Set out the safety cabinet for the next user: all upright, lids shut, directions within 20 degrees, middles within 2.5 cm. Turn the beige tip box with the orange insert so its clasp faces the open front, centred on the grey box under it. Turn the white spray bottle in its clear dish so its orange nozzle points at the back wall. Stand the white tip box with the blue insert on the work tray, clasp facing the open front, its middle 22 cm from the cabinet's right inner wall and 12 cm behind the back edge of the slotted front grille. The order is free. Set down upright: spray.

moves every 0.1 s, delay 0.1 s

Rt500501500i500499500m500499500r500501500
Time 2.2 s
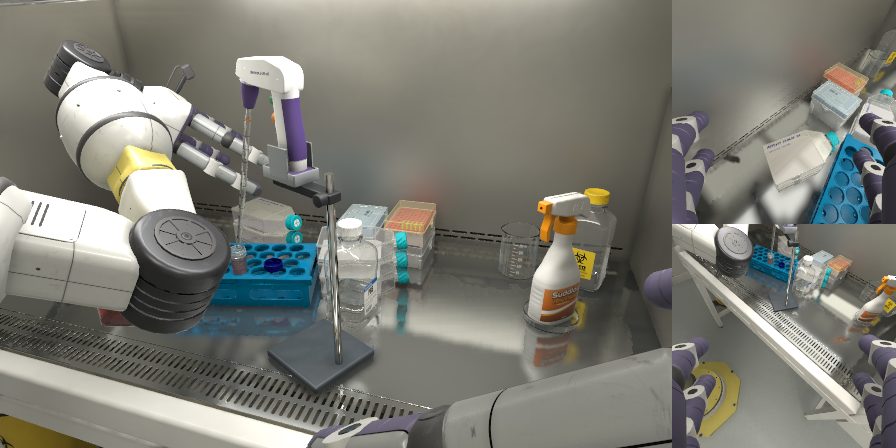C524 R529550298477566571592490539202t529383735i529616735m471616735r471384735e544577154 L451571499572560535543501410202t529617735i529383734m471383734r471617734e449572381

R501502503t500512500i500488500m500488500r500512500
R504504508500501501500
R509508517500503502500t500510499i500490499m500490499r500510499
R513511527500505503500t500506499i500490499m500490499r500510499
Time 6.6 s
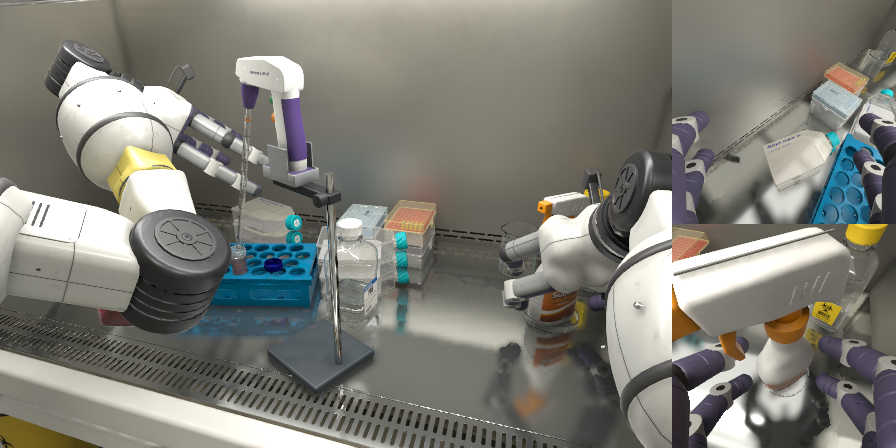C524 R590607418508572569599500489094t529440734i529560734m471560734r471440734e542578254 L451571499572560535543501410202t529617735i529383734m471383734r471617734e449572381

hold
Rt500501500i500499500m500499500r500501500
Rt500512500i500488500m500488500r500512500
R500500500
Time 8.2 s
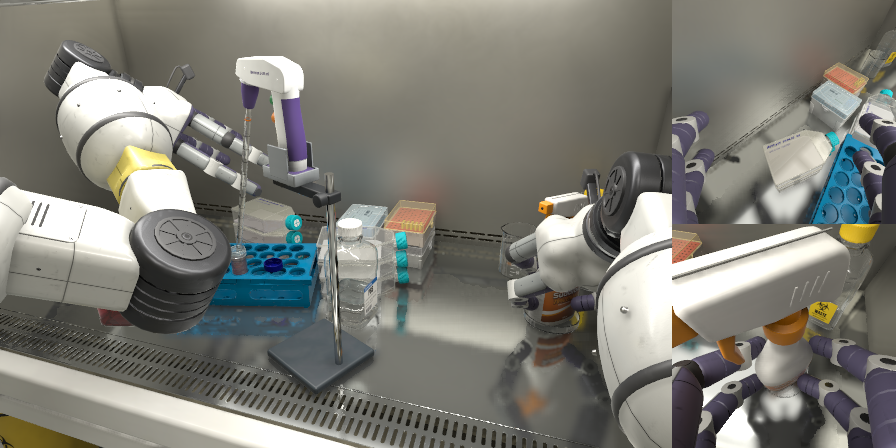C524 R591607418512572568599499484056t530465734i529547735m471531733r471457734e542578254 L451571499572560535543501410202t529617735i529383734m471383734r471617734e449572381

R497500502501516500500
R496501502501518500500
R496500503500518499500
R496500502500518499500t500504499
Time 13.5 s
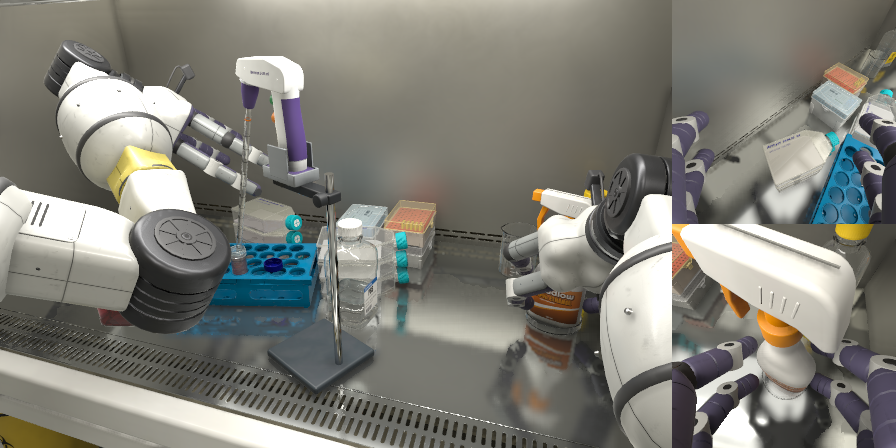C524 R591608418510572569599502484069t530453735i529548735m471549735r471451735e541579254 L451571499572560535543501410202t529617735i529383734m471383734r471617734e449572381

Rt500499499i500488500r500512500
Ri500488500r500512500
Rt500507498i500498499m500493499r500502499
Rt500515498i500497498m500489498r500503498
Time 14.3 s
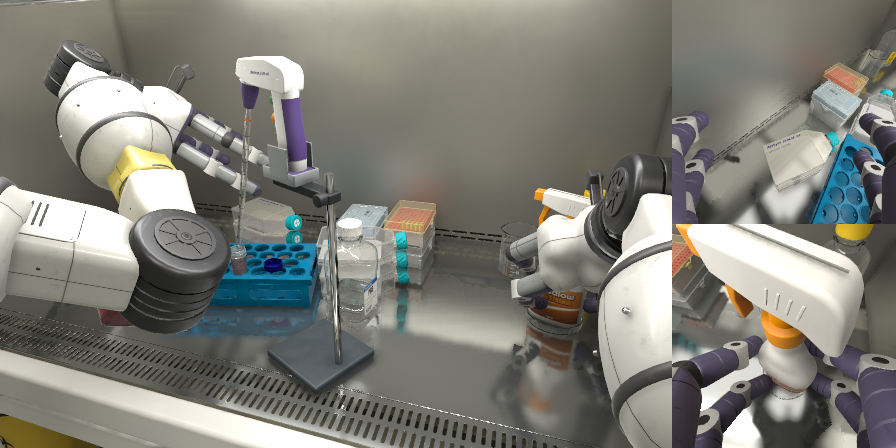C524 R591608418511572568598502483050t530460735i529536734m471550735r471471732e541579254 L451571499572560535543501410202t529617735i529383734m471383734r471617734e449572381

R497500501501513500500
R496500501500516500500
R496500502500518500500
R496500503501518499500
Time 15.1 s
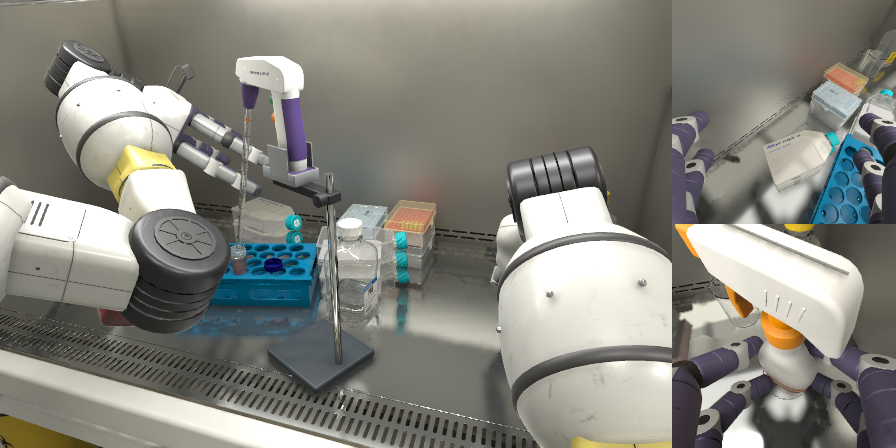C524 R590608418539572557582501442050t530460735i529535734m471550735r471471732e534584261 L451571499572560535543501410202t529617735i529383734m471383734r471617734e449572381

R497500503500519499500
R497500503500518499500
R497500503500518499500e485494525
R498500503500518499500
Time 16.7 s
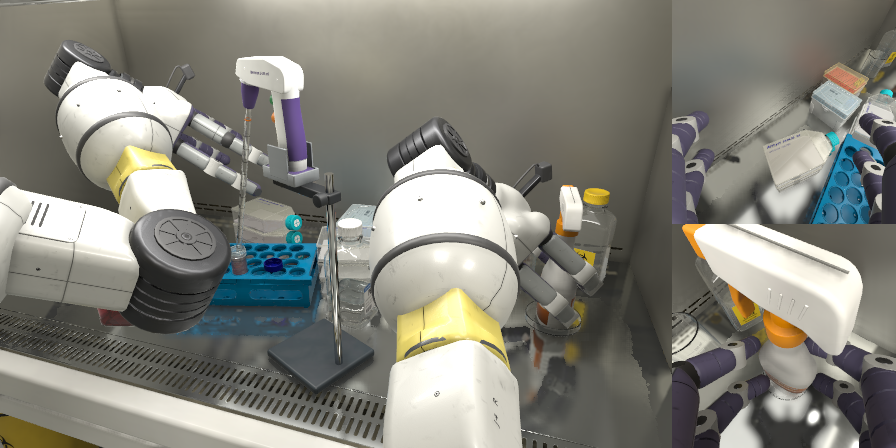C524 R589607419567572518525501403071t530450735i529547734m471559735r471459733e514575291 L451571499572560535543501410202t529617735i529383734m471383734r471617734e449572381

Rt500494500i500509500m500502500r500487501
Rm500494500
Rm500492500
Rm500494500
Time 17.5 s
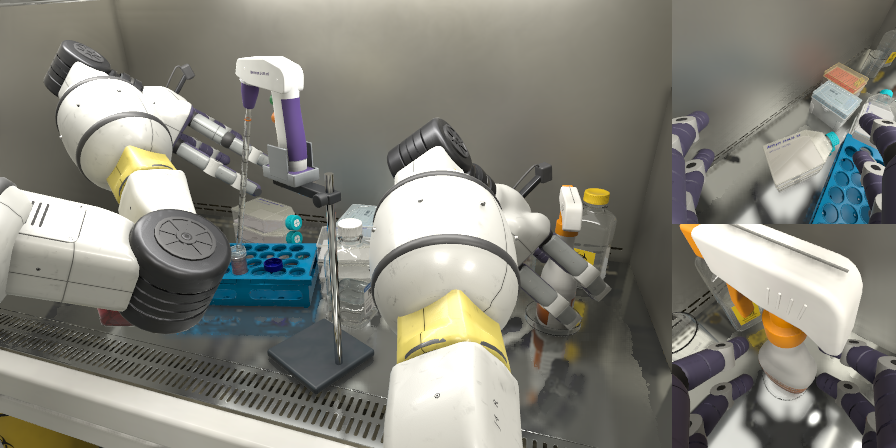C524 R589607419567572518525501403094t530440735i529559734m471560735r471441734e514575291 L451571499572560535543501410202t529616735i529384735m471384735r471616735e449572381

R487485496r500499500 L509491501507505499500t500489500i500511500m500511500r500489500
R484481495500498501500i500501500m500501500r500498500 L513488502510506499500t500492500i500511500m500511500r500489500
R481480492499494501500 L517485502513508498500t500494500i500511500m500511500r500489500e496509497
R482482488498491501500 L520482502515509498500t500495500i500511500m500511500r500489500e487522501
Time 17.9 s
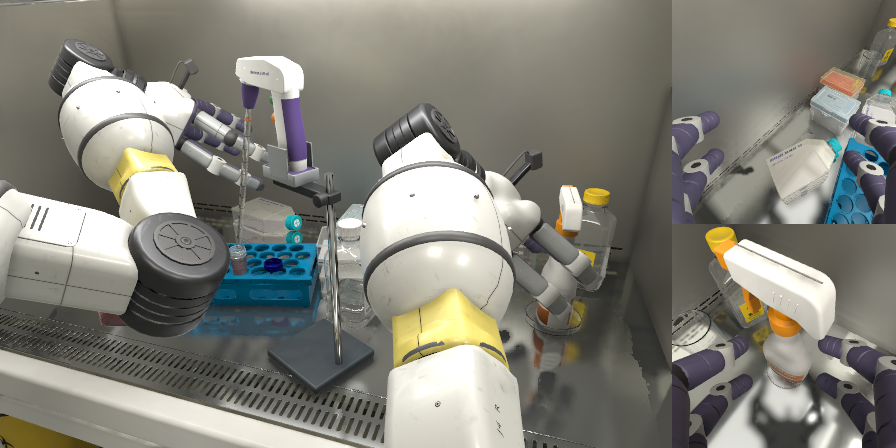C524 R583600418567572521528502404094t530440735i529560734m471560735r471440734e515576289 L456566500575555536535512407176t529602735i529400735m471400735r471600735e449573381

R485489484498487501500i500501500 L520481502516510498500t500494500i500511500m500511500r500489500e478534504
R489493482498484501500 L521482501516510497500t500493500i500511500m500511500r500489500e473538507
R492495478498482502500 L521481499516511496500t500492500i500511500m500511500r500489500e471537508
R493495477498481502500 L521482498516511495500t500492500i500511500m500511500r500489500e469536509
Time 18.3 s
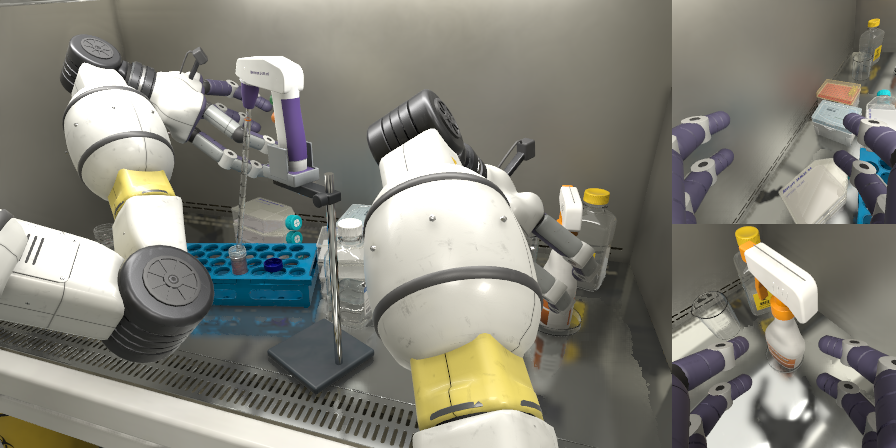C524 R576596411561572533548500412095t530440735i529560734m471561735r471439734e521583278 L466558501581547536522533408153t529593735i529414735m471414735r471586735e441585383

R493495475498481502500 L521481498516511495500t500491500i500504500m500504500r500496500e467535510
R494496474498482502500 L521481497516510494500t500491500i500504500m500504500r500496500e465534511
R495495472498481502500 L522481497517511494500t500491500e461532514
R494495471498481503500 L522483496517512494500t500500499i500506500m500506500r500494500e461529515
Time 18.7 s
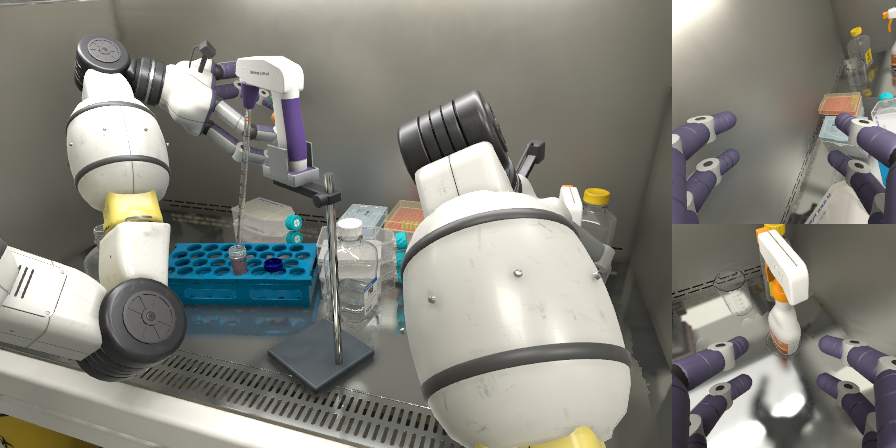C524 R572593401549574547570498429095t530440735i529560734m471561735r471439734e529590262 L475549499587536533510553416134t529581735i529422735m471422735r471578735e427599389

R494494471498481503500 L522483495516512494500t500492500i500519499m500519499r500481499e473518510
R494495472498481503500 L522485495515511494500t500498500i500504500m500504500r500496500e488508504
R495494471499481502500 L524486495515511494500t500498500i500494500m500494500r500506500
R493495471499481502500 L524488495515512494500t500501500
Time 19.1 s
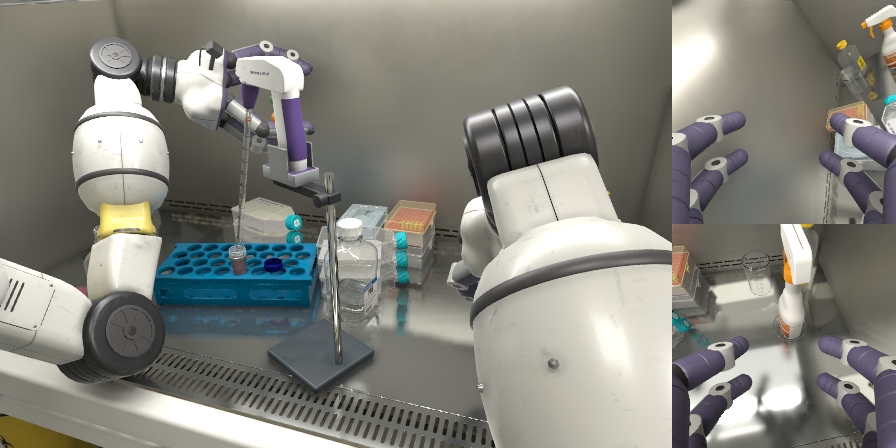C524 R569591389533575557587499451095t530440735i529561734m471561735r471439734e536592245 L485542497594525525500571429118t529576735i529432735m471432735r471568735e416606395

R492494474499482502500 L524489496515512495500
R493494479499484502500e513495475 L525491496515512495500
R496496486499489502500 L525495498514512495500
R498497490499493502500 L525498498513513494500
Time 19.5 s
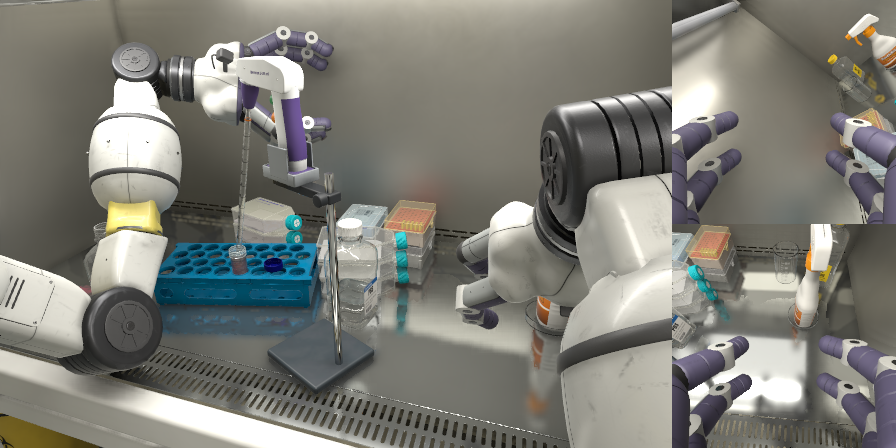C524 R565588379518576563597499474095t530440735i529561734m471561735r471439734e541592231 L496537494598515512493585447127t529576735i529424735m471424735r471576735e414606398

R498498496499497501500 L524501500512513494500e499494511
L524504500511514495500e499492513
L525506500511514495500e498490516
L522508501510514494500e498490517
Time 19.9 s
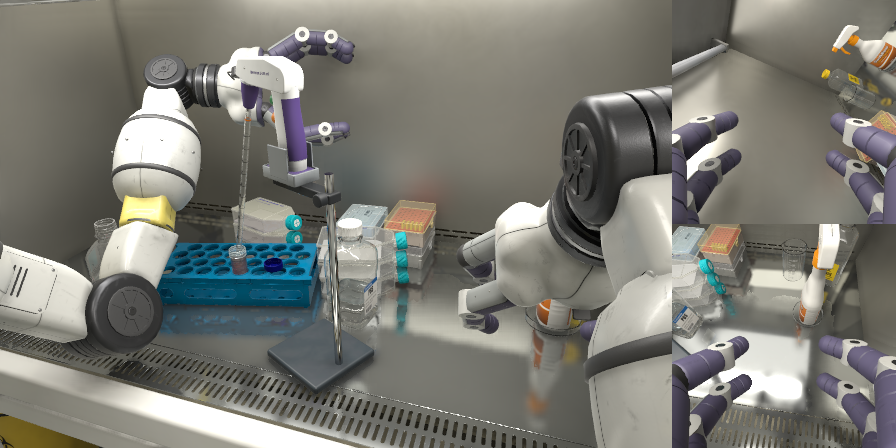C524 R564588378515576563598499478095t530440735i529561734m471561735r471439734e543591229 L507537493599508493490593465127t529576735i529424735m471424735r471576735e413603404

L518509501508513494500
L514509502506510496500
L509506502504507497500
L505504500503504499500
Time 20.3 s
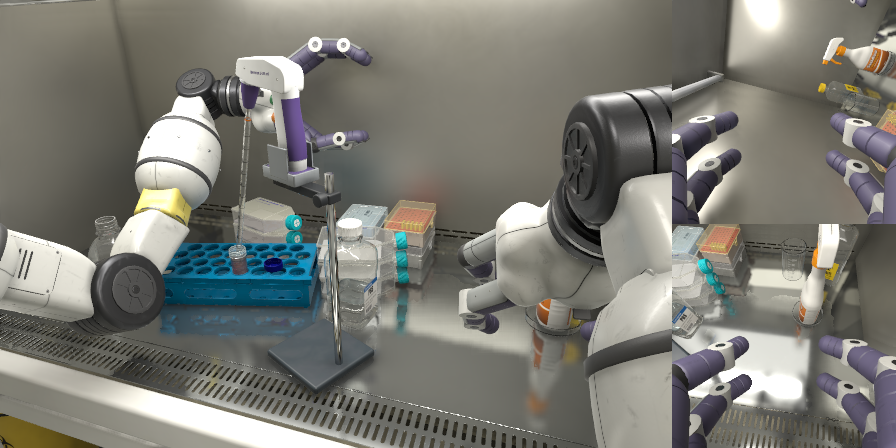C524 R564588378515576563598500478095t530440735i529561734m471561735r471439734e543591229 L515541492597502476493597478127t529576735i529424735m471424735r471576735e412598412

L502502501
hold
hold
L500500500500500500500
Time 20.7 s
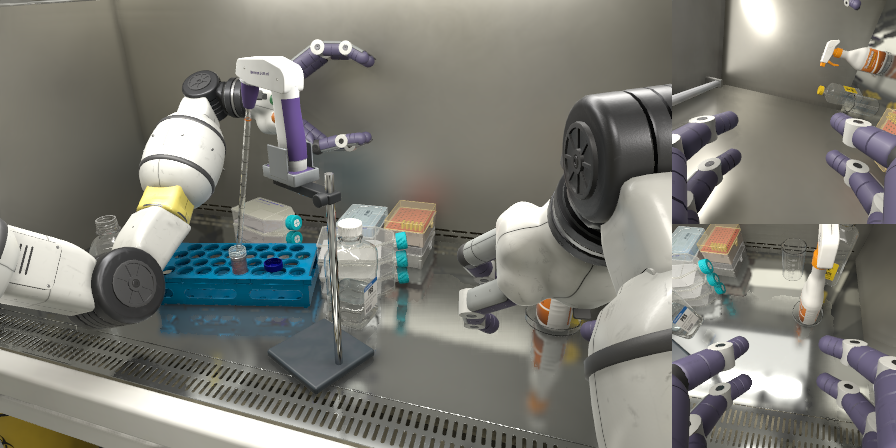C524 R564588378514576563598500478095t530440735i529561734m471561735r471439734e543591229 L515541492596502473493598480127t529576735i529424735m471424735r471576735e411597414

hold
L500500500
hold
Le514493492
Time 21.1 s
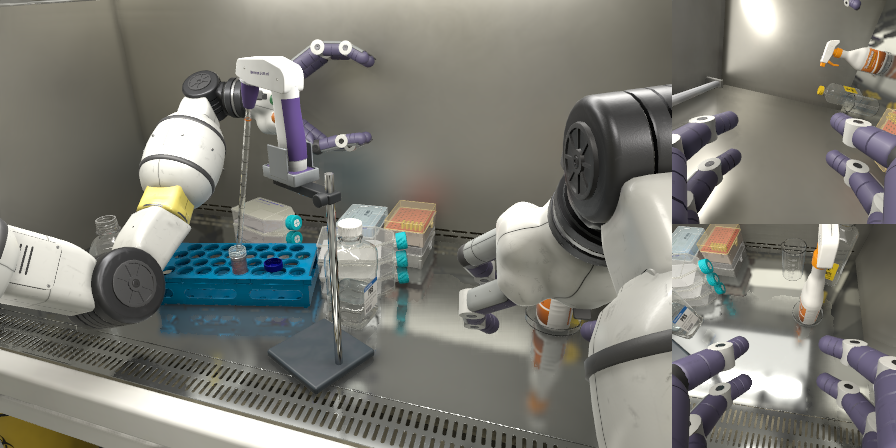C524 R564588378514576563598500478095t530440735i529561734m471561735r471439734e543591229 L515541492596501473493598480127t529576735i529424735m471424735r471576735e411597414

Le526486486
Le530482485
Le529481487
R500500500 Le528479488
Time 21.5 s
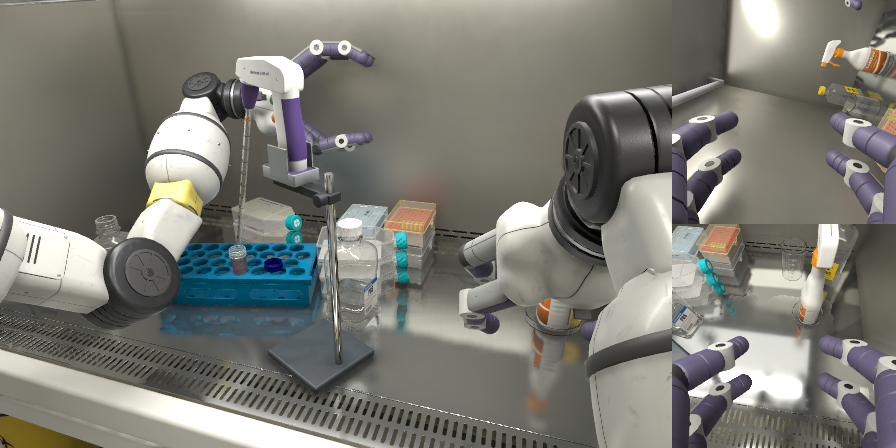C524 R564588378515576563598500478095t530440735i529561734m471561735r471439734e543591229 L515541492596500473494598480127t529576735i529424735m471424735r471576735e420592410

Le527477489
Le525476490
hold
hold
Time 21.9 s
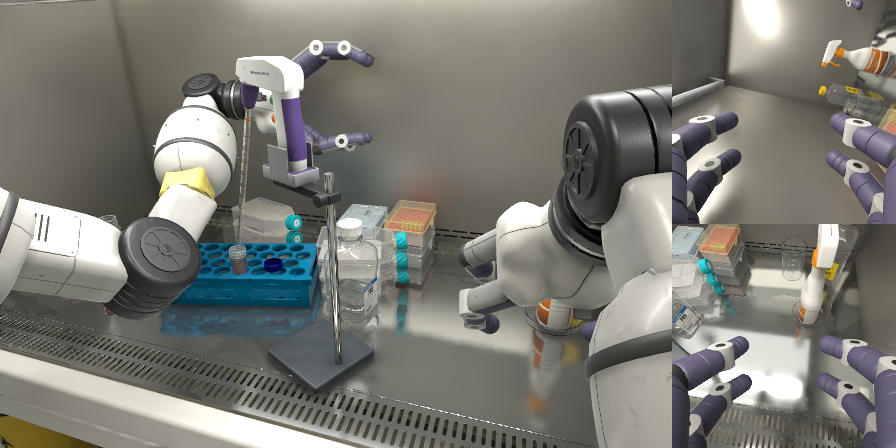C524 R564588378515576563598500478095t530440735i529561734m471561735r471439734e543591229 L515541492596500473495598480127t529576735i529424735m471424735r471576735e431583405

hold
L500500500
hold
hold
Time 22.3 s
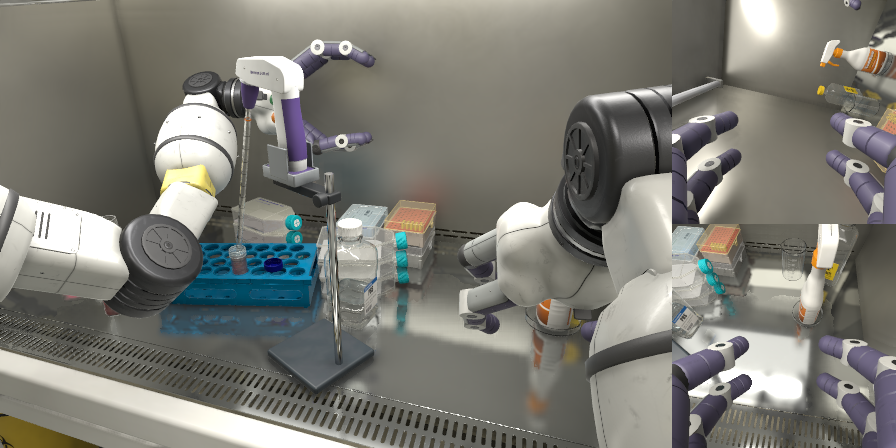C524 R564588378514576563598500478095t530440735i529561734m471561735r471439734e543591229 L516541492596501473493598480127t529576735i529424735m471424735r471576735e432582404

L500499500
L502496499
L505491497500501500500
L507487495501502499500
L509482493501503499500e499496506
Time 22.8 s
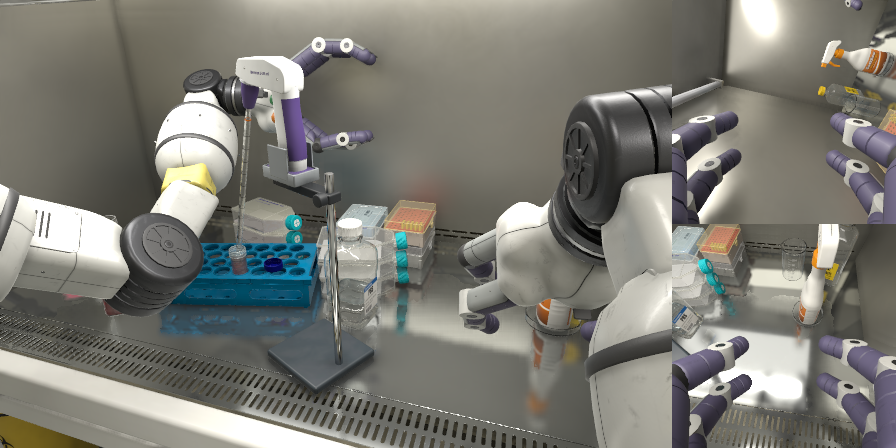C524 R564588378514576563598500478095t530440735i529561734m471561735r471439734e543591229 L516539491596501473493598480127t529576735i529424735m471424735r471576735e432582405

L512478491501503499500e497497508
L514474488501504499500e498495509
L516471484501505499500e499493509
L519469481501506499500e499492510
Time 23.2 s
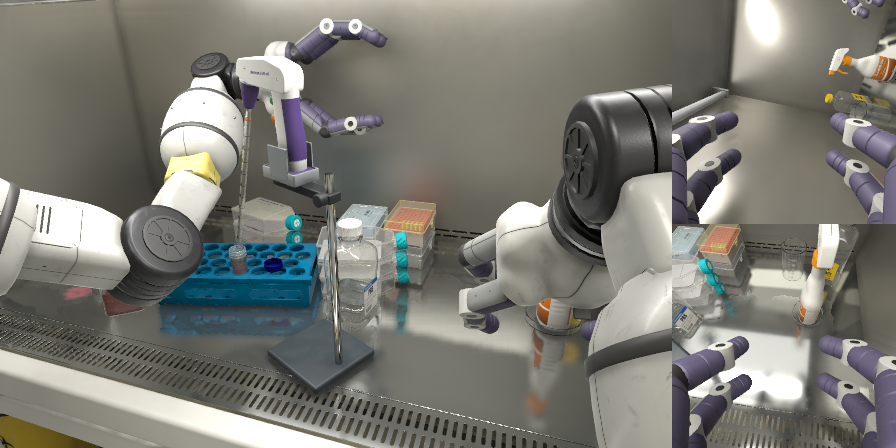C524 R564588378514576563598500478095t530440735i529561734m471561735r471439734e543591229 L521530488595501468493598482127t529576735i529424735m471424735r471576735e432579408

L520468479501506500500e498492511
L521466476501507500500e497491512
R500500500 L522467472500507500500e497491512
L522468469500508500500e497490513
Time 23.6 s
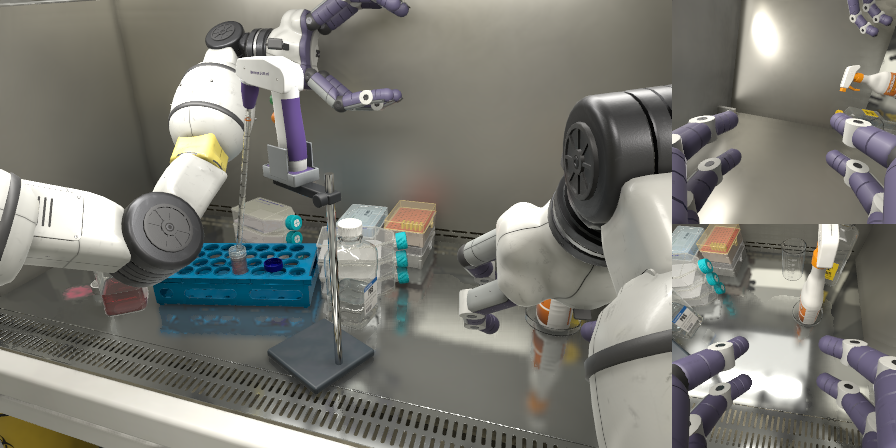C524 R564588378514576563598500478095t530440735i529561734m471561735r471439734e543591229 L530517478591503460490598485127t529576735i529424735m471424735r471576735e431575413

L523470466499508501500e496490513
L524473463499509502500e496489513
L523478462498509503500e496488514
L523482461497509505500e495488515
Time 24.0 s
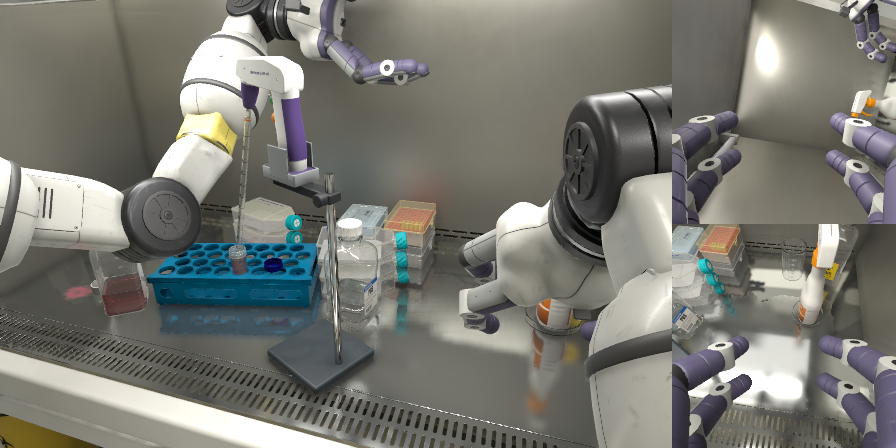C524 R564588378515576563598500478095t530440735i529561734m471561735r471439734e543591229 L540504463586506449485598486127t529576735i529424735m471424735r471576735e430570419

L522487460497509506500e494488515
L521492459497508507500e493489515
L521497460496508508500e493488515
L519503463495507509500e492489515
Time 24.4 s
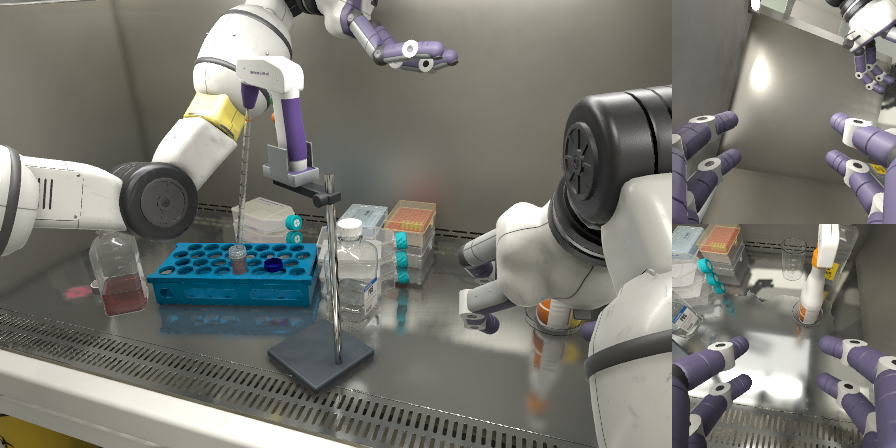C524 R564588378515576563598500478095t530440735i529561734m471561735r471439734e543591229 L549499445578513438472595485127t529576735i529424735m471424735r471576735e428564426

L517509467495506510500e493488515
L516513470495506511500e491488514
L515518472494505512500e492487515
L513522476494504513500e490489514
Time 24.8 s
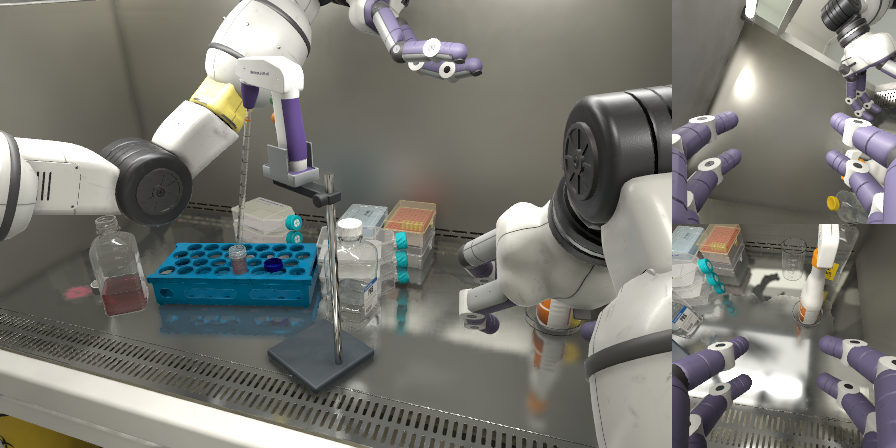C524 R564588378514576563598500478095t530440735i529561734m471561735r471439734e543591229 L556502430569521431456588482127t529576735i529424735m471424735r471576735e425558432

L511525481494502514500e490489514
L510527486494501514500e490489513
L508530490494500514500e490489514
L507532494494499514500e490490513
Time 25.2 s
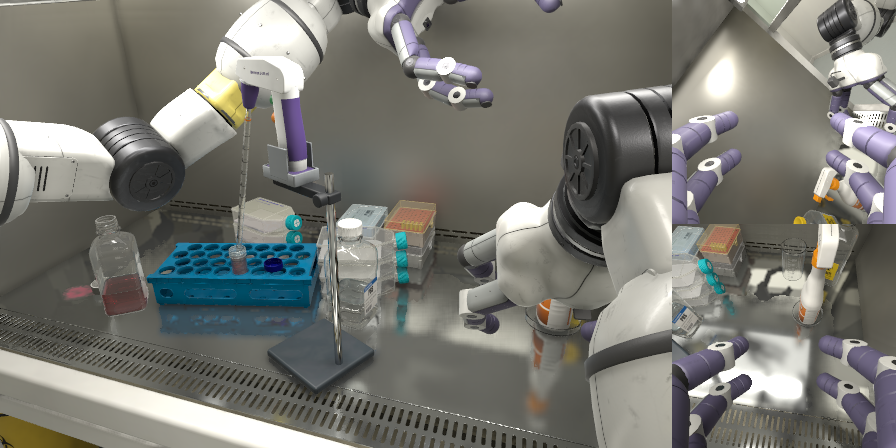C524 R564588378515576563598500478095t530440735i529561734m471561735r471439734e543591229 L561512421561528426438575477127t529576735i529424735m471424735r471576735e421552438

L505531497494498514500e490491512
L504531500494497514500e491490512
L503530504495497513500e491491510
L502530507495497512500e491490510
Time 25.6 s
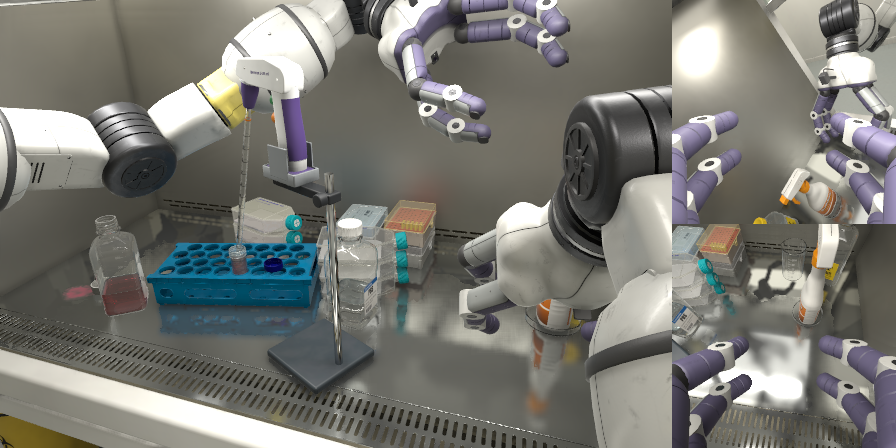C524 R564588378514576563598500478095t530440735i529561734m471561735r471439734e543591229 L564526419556534424424557469127t529576735i529424735m471424735r471576735e417548443

L500528508496496511500e491492510
L500525508496496510500e491494508
L499523509497496509500e492495507
L499522510497496508500e493495507
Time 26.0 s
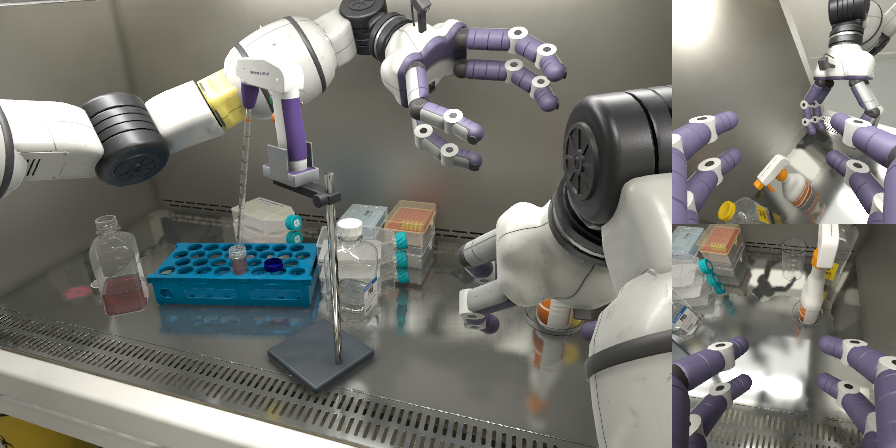C524 R564588378514576563598500478095t530440735i529561734m471561735r471439734e543591229 L564538422554537425418541461127t529576735i529424735m471424735r471576735e414545447

L499518509497496507500e495496506
L498515508498497506500e495495505
L499512506499498505500e496494504
L499508505499498504500
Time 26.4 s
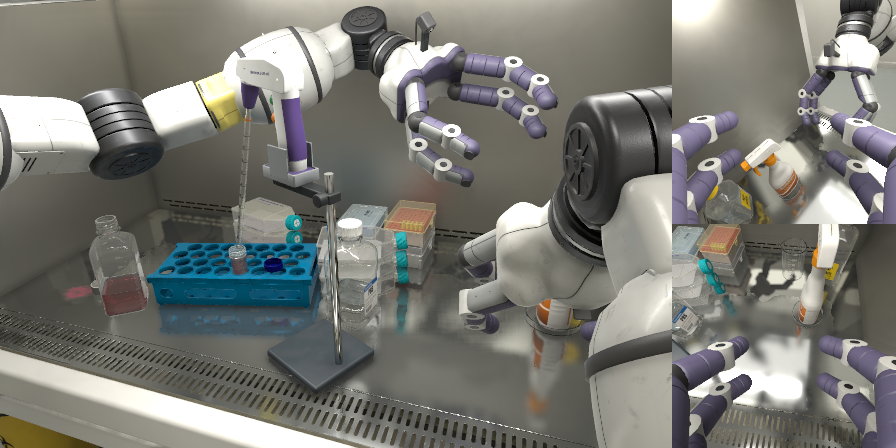C524 R564588378514576563598500478095t530440735i529561734m471561735r471439734e543591228 L564547426554540426416529455127t529576735i529424735m471424735r471576735e411543449

L499505504
hold
L500501501
hold
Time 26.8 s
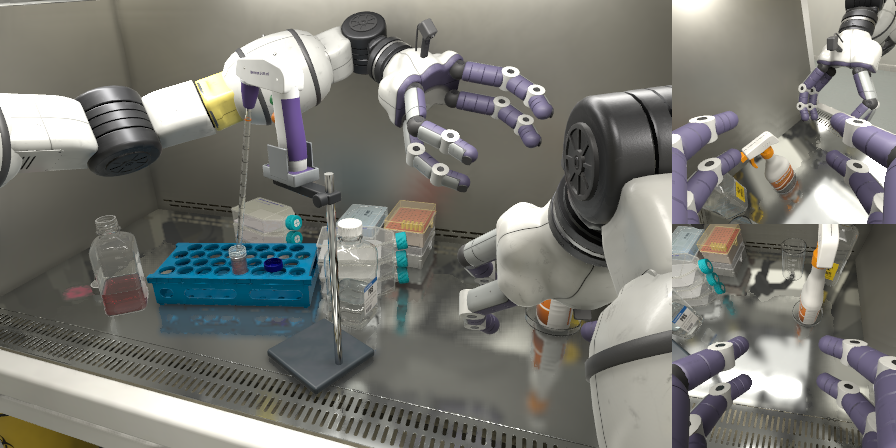C524 R564588378514576563598500478095t530440735i529561734m471561735r471439734e543591229 L563549427554541426416527454127t529576735i529424735m471424735r471576735e411543450

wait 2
L497501503500498502500
L493502507501496503500
L487503513501494504500
L481504518501492506500
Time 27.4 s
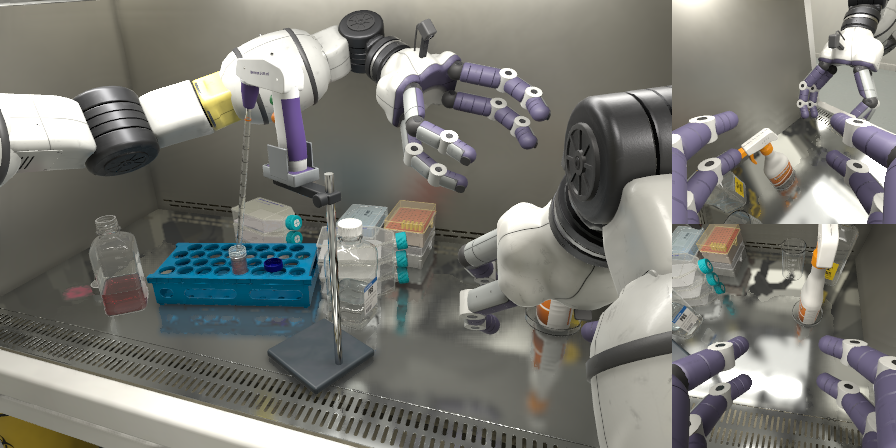C524 R564588378514576563598500478095t530440735i529561734m471561735r471439734e543591228 L562550428555542428416525451127t529576735i529424735m471424735r471576735e408543451

L476505524501489509500e464497521
L472507529502488510500
L471507530502488510500
L470509531502487511500
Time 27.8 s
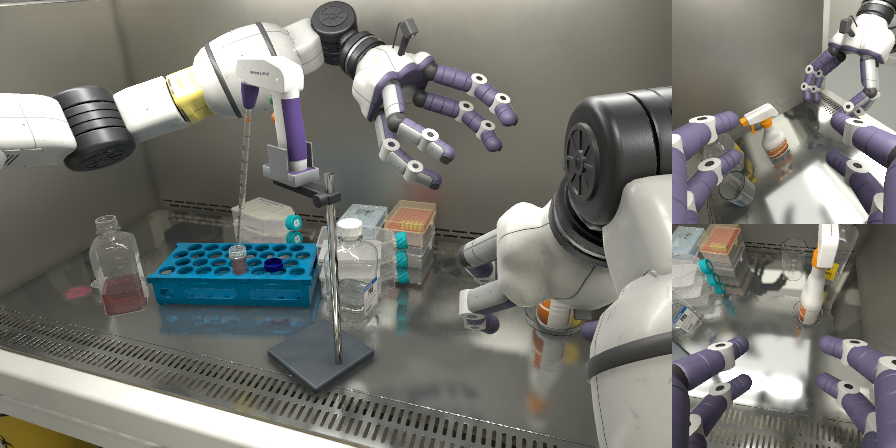C524 R564588378514576563598500478095t530440735i529561734m471561735r471439734e543591228 L553552438560551438422517439127t529576735i529424735m471424735r471576735e394543459

L470511531502487511500
L471512532502488510500e469489513
L472515533502489510500e472488511
L471517534502490510500
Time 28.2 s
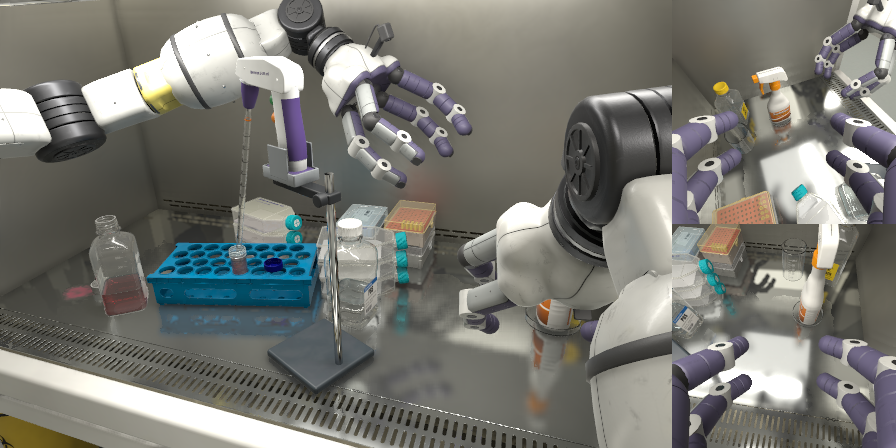C524 R564588378514576563598500478095t530440735i529561734m471561735r471439734e543591228 L541558453562562452435508425127t529576735i529424735m471424735r471576735e378540466

L471519535502490510500
L472519534502490509500
L476517530502491508500
L480514524502492507500
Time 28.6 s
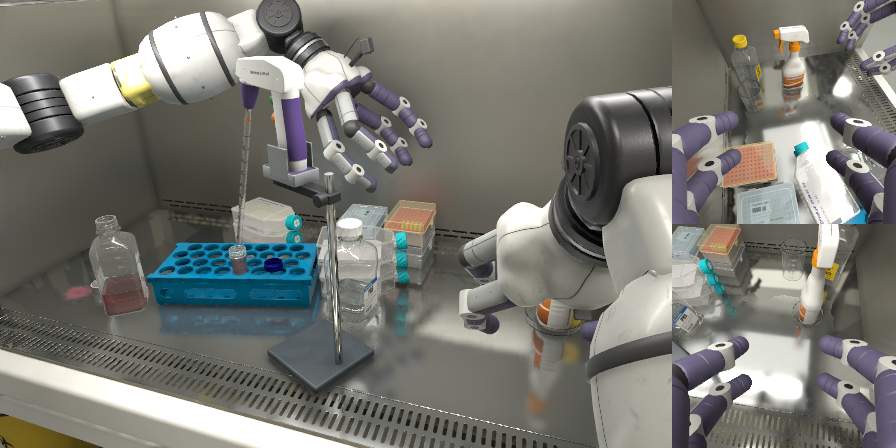C524 R564588378514576563598500478095t530440735i529561734m471561735r471439734e543591228 L528566468560571464447502415127t529576735i529424735m471424735r471576735e368537470

L487509516502495505500e491492503
L491506511502497504500
L496502505
L499501501500499501500
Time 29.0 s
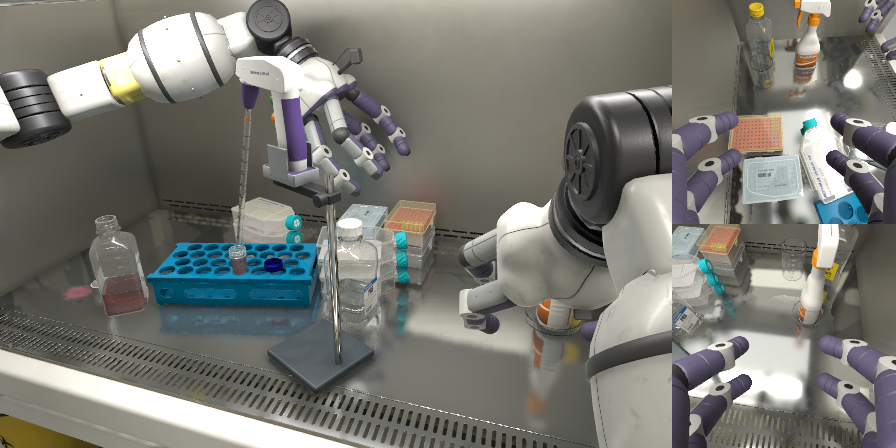C524 R564588378514576563598500478095t530440735i529561734m471561735r471439734e543591228 L522571476558576471455500411127t529576735i529424735m471424735r471576735e363535471

hold
hold
hold
Le504509498
